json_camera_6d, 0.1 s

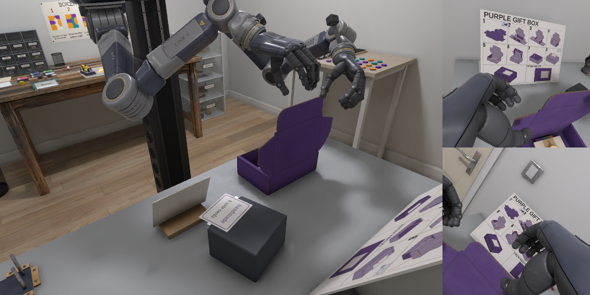R 173 -138 634, 36 90 27, 75 -10 -66, 50, tips 15 14 124, 21 79 126, 4 79 125, -12 80 122, -27 82 109. L 296 -134 741, -59 81 -6, -59 -38 71, 44, tips 15 -17 124, 21 -76 126, 4 -77 125, -12 -77 122, -27 -79 109. Base. Camera 473, -5 -87 -50
{"right": {"position": [0.173, -0.138, 0.634], "rotation": [0.560, -0.434, 0.706, 0.749, -0.100, -0.655], "gripper": 0.050, "thumb": [0.015, 0.014, 0.124], "index": [0.021, 0.079, 0.126], "middle": [0.004, 0.079, 0.125], "ring": [-0.012, 0.080, 0.122], "little": [-0.027, 0.082, 0.109]}, "left": {"position": [0.296, -0.134, 0.741], "rotation": [-0.555, -0.454, -0.697, -0.590, -0.376, 0.714], "gripper": 0.044, "thumb": [0.015, -0.017, 0.124], "index": [0.021, -0.076, 0.126], "middle": [0.004, -0.077, 0.125], "ring": [-0.012, -0.077, 0.122], "little": [-0.027, -0.079, 0.109]}, "base": [0.000, 0.000, 0.000]}

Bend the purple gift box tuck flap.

{"right": {"position": [0.179, -0.133, 0.639], "rotation": [0.559, -0.435, 0.705, 0.746, -0.107, -0.658], "gripper": 0.050, "thumb": [0.015, 0.014, 0.125], "index": [0.021, 0.079, 0.126], "middle": [0.004, 0.079, 0.126], "ring": [-0.012, 0.080, 0.121], "little": [-0.027, 0.082, 0.110]}, "left": {"position": [0.278, -0.104, 0.735], "rotation": [-0.549, -0.450, -0.705, -0.586, -0.395, 0.708], "gripper": 0.026, "thumb": [0.015, -0.028, 0.124], "index": [0.021, -0.064, 0.126], "middle": [0.004, -0.066, 0.125], "ring": [-0.012, -0.066, 0.122], "little": [-0.027, -0.067, 0.109]}, "base": [0.000, 0.000, 0.000]}
